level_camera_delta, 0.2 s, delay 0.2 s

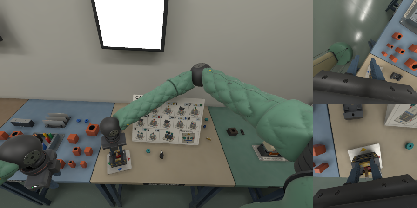R -175 714 381, 0 100 0, 97 0 26, 29. L -341 579 190, 0 100 0, -25 0 97, 33. Base. Camera 1681, 4 69 73, 100 -5 0

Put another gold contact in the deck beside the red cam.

R500510501500500500495 L500500500 B500500500
